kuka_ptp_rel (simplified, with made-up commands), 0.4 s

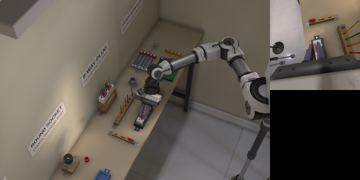R joints 77 87 -97 105 -64 57 -53, 732 -66 56, 20 60 -77, 95 -32 0, 13. Torso joints 616. Camera 596 928 1534, 10 -61 -79, -99 -13 -3

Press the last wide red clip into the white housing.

PTP_REL {A1 0.40, A2 2.47, A3 0.53, A4 3.22, A5 -1.30, A6 -3.71, A7 7.60}
GRIP(17.4)
